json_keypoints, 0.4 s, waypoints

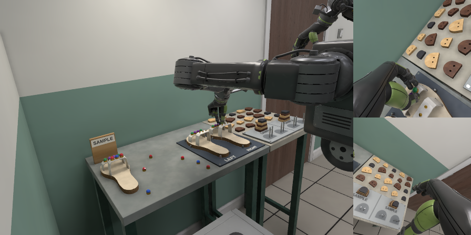R 395 -272 350, 0 0 -100, 100 0 0, 96, tips 15 -12 123, 21 106 124, 4 106 125, -13 107 122, -28 104 102. L 561 69 63, -2 -2 -100, -96 27 1, 14, tips 15 -33 125, 24 -62 126, 7 -61 125, -10 -41 60, -21 -40 55. Camera -267 688 424, 86 -40 -30, -44 -90 -7
{"right": {"points": [394.6, -272.1, 470.0, 336.6, -271.9, 350.0, 452.6, -271.9, 350.0], "thumb": [14.9, -12.0, 123.1], "index": [21.1, 105.6, 124.2], "middle": [3.9, 106.3, 125.3], "ring": [-12.5, 106.7, 121.6], "little": [-28.2, 104.4, 102.2]}, "left": {"points": [563.1, 71.9, 182.7, 544.5, 73.8, 63.0, 576.8, 64.7, 62.5], "thumb": [15.0, -33.0, 124.7], "index": [24.2, -61.6, 125.5], "middle": [6.6, -61.4, 124.8], "ring": [-9.8, -41.1, 59.7], "little": [-21.3, -40.2, 54.5]}}

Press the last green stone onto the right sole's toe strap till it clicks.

{"right": {"points": [394.6, -272.2, 470.0, 336.6, -272.0, 350.0, 452.6, -272.0, 350.1]}, "left": {"points": [575.5, 73.9, 195.6, 554.8, 71.7, 76.0, 590.5, 61.7, 75.7], "thumb": [15.1, -31.2, 124.8], "index": [24.3, -62.8, 125.6], "middle": [6.6, -63.3, 125.0], "ring": [-9.7, -40.1, 64.8], "little": [-21.3, -39.2, 58.5]}}
